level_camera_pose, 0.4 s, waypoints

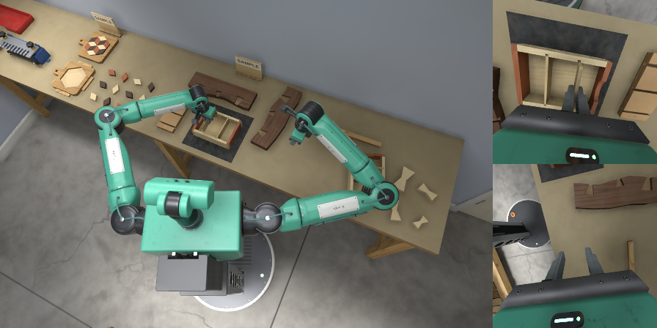R 119 1103 564, -17 98 8, 43 0 90, 41. L -284 1280 765, 1 100 0, -90 0 44, 5. Base. Camera 2204, -7 92 38, 100 7 0
R530776391483598508543500590041 L429820441501600500410500544005 B500500500

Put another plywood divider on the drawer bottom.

L429823441500600499410500543000
